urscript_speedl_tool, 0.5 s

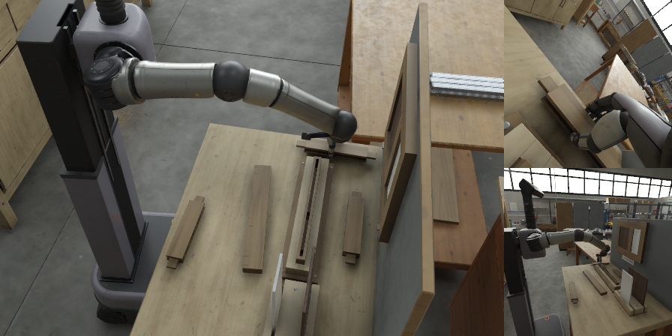R 214 1047 1023, 0 100 0, 17 0 99, 33, tips 13 16 104, 18 62 105, 3 62 105, -11 62 102. Base. Camera 1969, 0 74 67, 100 1 0

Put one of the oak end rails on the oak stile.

speedl(in_tool([0.031, -0.034, -0.120, 0.03, -0.70, 0.01]), a=5)
rq_move(195)
set_thumb([0.000, 0.000, 0.000])
set_index([0.000, 0.000, 0.000])
set_middle([0.000, 0.000, 0.000])
set_ring([0.000, 0.000, 0.000])
set_base([0.000, 0.000, 0.000])
